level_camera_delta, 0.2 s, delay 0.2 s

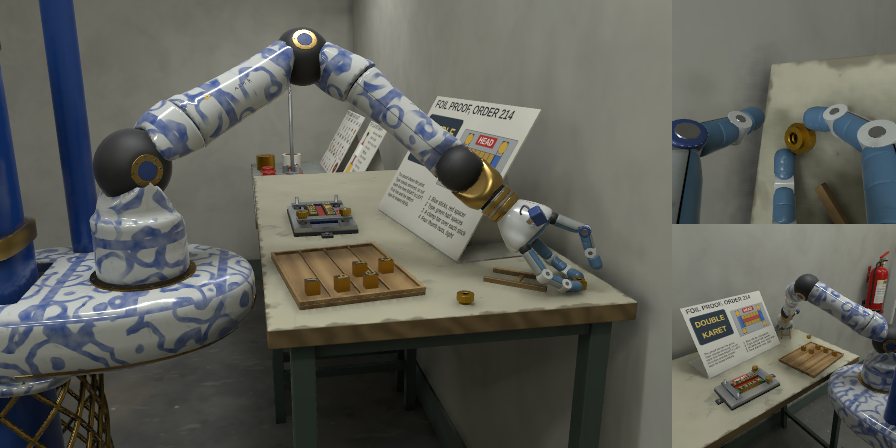R 378 334 906, 72 62 -33, -56 79 25, 37, tips 0 -26 147, 23 13 146, -23 13 147. Base. Camera 359, 0 26 96, 100 2 0

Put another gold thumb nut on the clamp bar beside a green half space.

R500501500500500500486t500511500i495497500m504497500 B500500500
